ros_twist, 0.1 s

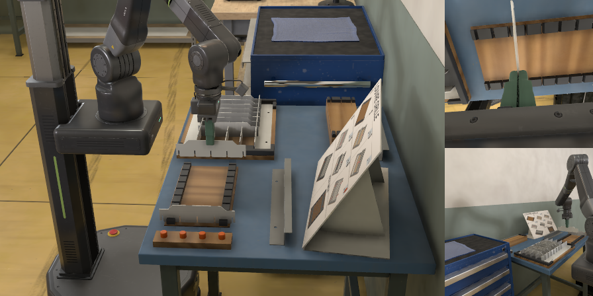R 394 -366 136, 0 -1 -100, 0 -100 1, 1. Base. Camera 584 -1818 853, -10 89 -45, 100 9 -3

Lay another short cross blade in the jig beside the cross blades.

twist: {linear: {x: 0.026, y: 0.271, z: 0.011}, angular: {x: 0.00, y: 0.00, z: 0.00}}
gripper: {position: 0.000}
cmd_vel: {linear: {x: 0.000, y: 0.000}, angular: {z: 0.00}}
